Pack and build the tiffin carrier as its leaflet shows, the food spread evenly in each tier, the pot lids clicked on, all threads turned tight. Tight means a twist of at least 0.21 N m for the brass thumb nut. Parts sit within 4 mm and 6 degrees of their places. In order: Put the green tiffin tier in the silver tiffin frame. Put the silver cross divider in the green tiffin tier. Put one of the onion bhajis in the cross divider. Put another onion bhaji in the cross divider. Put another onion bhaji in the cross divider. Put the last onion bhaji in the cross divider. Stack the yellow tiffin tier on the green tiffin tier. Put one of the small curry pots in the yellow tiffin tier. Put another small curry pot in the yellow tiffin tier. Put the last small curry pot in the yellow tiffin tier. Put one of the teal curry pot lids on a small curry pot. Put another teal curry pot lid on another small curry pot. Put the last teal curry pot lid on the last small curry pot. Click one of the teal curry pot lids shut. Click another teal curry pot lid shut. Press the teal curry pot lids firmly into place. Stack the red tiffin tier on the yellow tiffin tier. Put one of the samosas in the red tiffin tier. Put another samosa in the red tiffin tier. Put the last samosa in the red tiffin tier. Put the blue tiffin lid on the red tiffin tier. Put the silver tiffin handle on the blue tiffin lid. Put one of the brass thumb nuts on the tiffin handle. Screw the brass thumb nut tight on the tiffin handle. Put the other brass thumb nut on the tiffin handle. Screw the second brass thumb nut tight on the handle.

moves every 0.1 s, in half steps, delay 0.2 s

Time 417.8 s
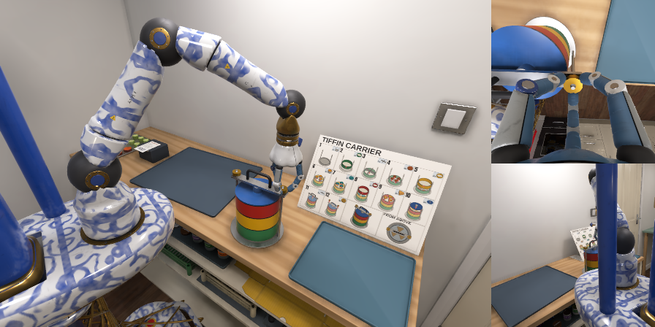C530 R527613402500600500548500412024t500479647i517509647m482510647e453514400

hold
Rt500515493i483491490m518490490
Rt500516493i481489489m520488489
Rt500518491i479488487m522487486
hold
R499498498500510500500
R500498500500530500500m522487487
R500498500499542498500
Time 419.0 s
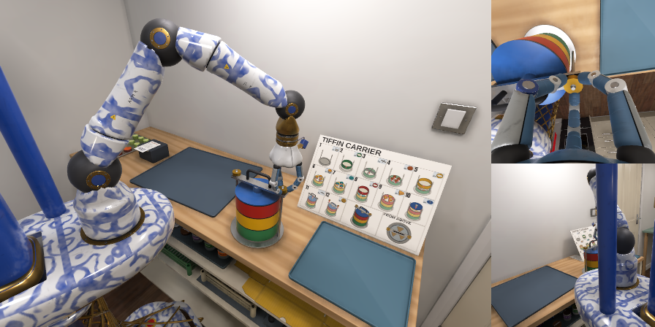C530 R527613402500600500518500402022t500481646i518506646m484512646e453515402

R500498500500548500500t500514493i478495489m516484489
R500498500500538500500t500516492i476494487m517482488
R500498500500520500500t500517492i475495487m518481487
Ri474496487m518480487
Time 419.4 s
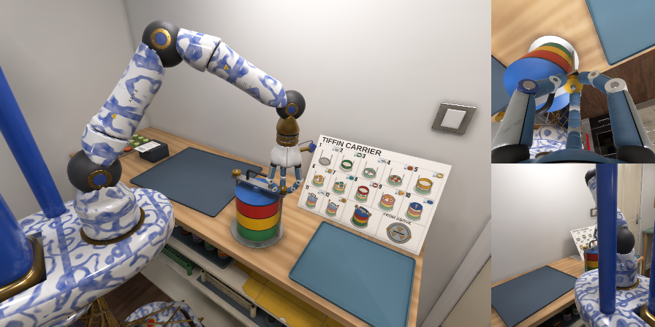C530 R527613402500600500488500401022t500482646i518506646m485513646e453516404

Rt500516492m517480487
hold
Ri473497487m517479487
hold
R499496498
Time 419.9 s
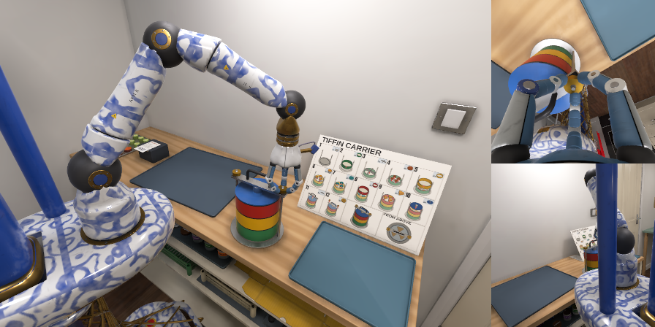C530 R527613402500600500480500402022t500482646i518506646m485513646e453516405

Ri473498486m516478486
hold
hold
R500496500500522500500i473499486m517478486
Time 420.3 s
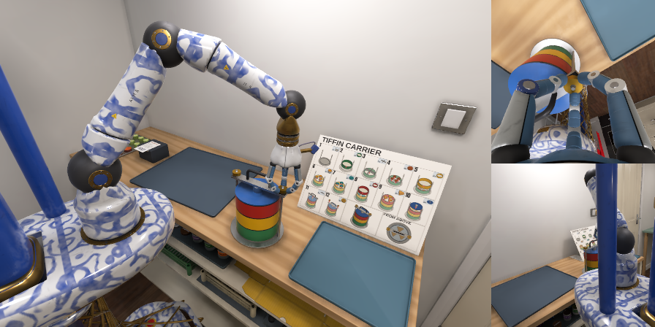C530 R527613402500600500480500402022t500482646i517507646m484512646e453516405

R498496501500538500500
R498496501499530498500
Ri473500486m516477486
R498496501500504500500
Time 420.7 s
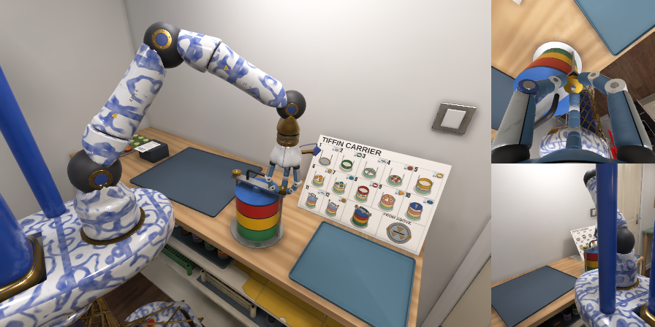C530 R527613402500600500465500406022t500482646i517507646m484512646e453516406

hold
Ri472501486m516476486
Rt500512495i479497490m515484490
Rt500504498i493500497m505494497
Rt500499500i501500500m499500500
Rt500499500i501501500m498500500
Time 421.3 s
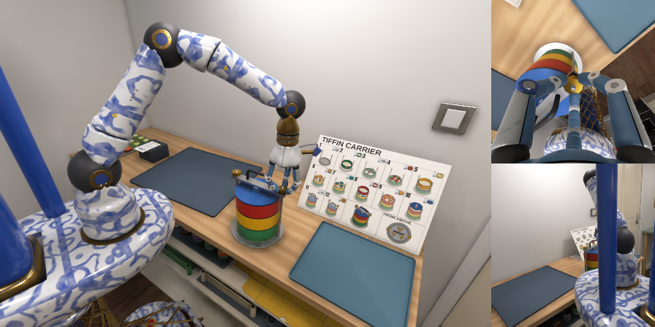C530 R527613402500600500464500407022t500482646i518506646m484513647e452516406

Rt500498500i500502500m498500500
Rt500498500i500502500m498500500
Rt500494500i504504500m495502500
R499500498i504506499m495501500
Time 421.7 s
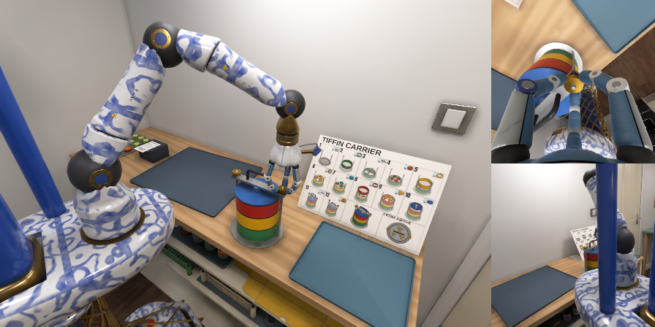C530 R527613402500600500463500407027t500479647i520508647m482514647e452516406

Rm496500500
Rt500498500m498499500
Ri500501500
hold
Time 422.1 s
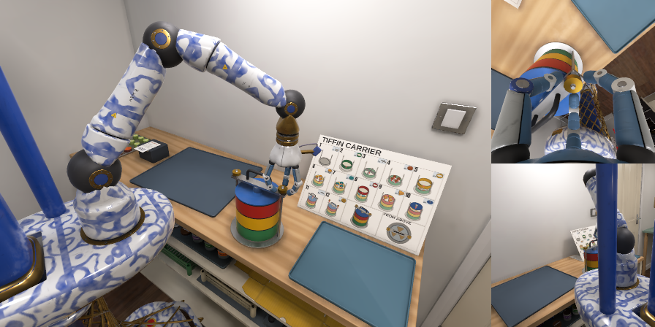C530 R527613402500600500463500407038t500473647i524513646m477514647e452516406

R500498500
R500490500
R500482500
R500486500
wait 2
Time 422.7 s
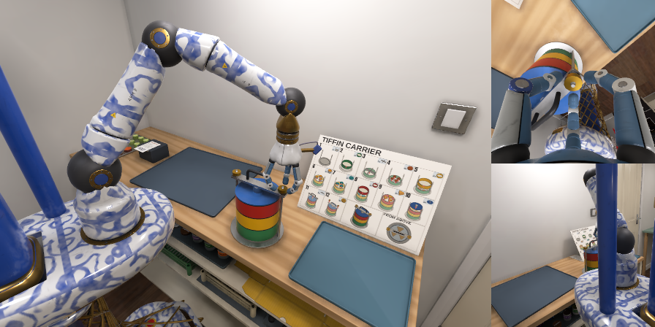C530 R527610402500600500463500407037t500473647i523513646m477514647e451515406

hold
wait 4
R500472500t500494500i505503501m495502500
R497442497t500489500i510506501m490505500
R486426479t500485500i513508500m486507500
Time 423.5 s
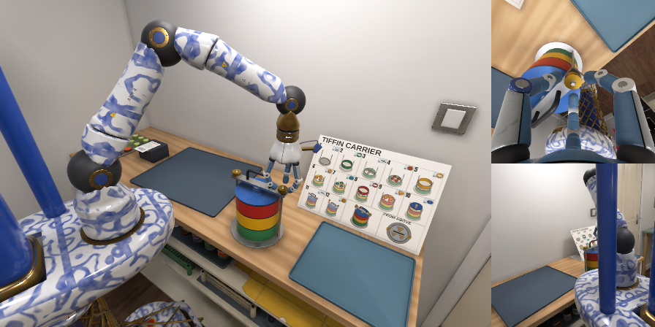C530 R527610402500600499463499407038t500473647i523513646m477514647e451515405

R473426462
R471438458
R479456469501500502500
R489476484t500499500
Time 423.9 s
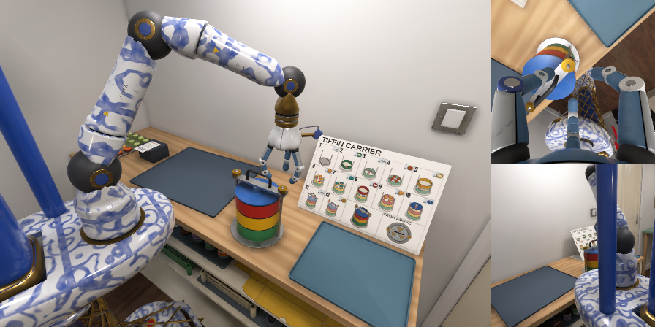C530 R523595397501600500463500407066t500458647i535521647m464520647e443509400

Ri501500500
hold
hold
hold
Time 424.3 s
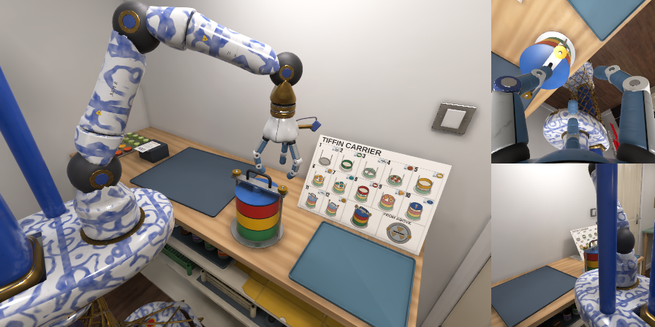C530 R521590394500600500463500407069t500457647i537521646m463521647e442507398

hold
hold
hold
hold
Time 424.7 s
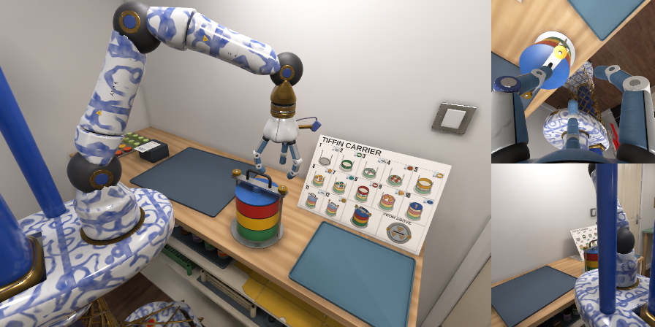C530 R521591394500600500463500407070t500457647i537521646m463521647e442507398

hold
hold
hold
hold
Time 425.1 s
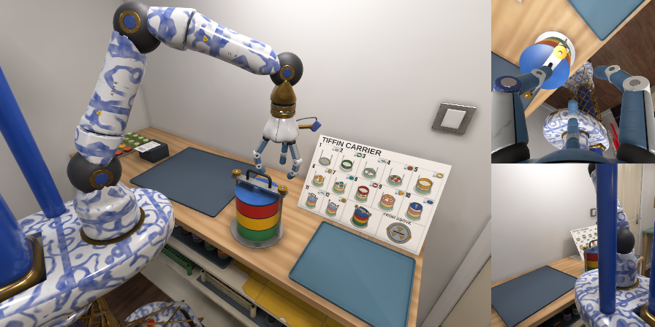C530 R521591394500600500463500407070t500457647i537521646m463521647e442507398

done
